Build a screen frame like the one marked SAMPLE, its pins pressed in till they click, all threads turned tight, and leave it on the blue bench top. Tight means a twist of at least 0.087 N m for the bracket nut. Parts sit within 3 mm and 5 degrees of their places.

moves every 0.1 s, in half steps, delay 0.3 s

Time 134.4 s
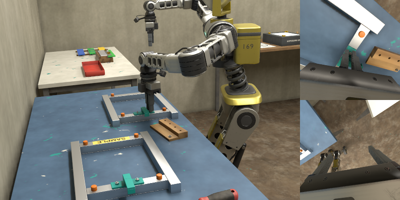C518 R502581761500600500509500600110e573525774 L497625595500600500533500405009e535563534

L500500500500614500500
L500500500500614500500
L500500500500614500500
L500500500500614500500
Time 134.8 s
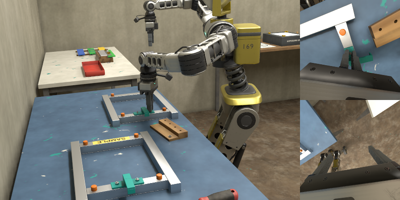C518 R502581761500600500509500600110e573525774 L497625595500600500452500413009e535562534

L500500500500614500500e497492501
L500500500500614500500
L500500500500614500500
L500500500500614500500
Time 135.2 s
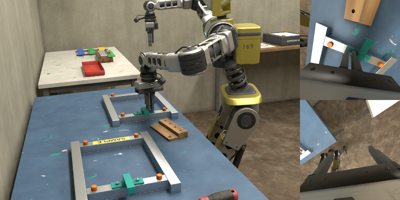C518 R502581761500600500509500600110e573525774 L497625595500600500403500477009e535562534

L500500500500614500500
L500500500500614500500e497492501
L500500500500614500500
L500500500500614500500
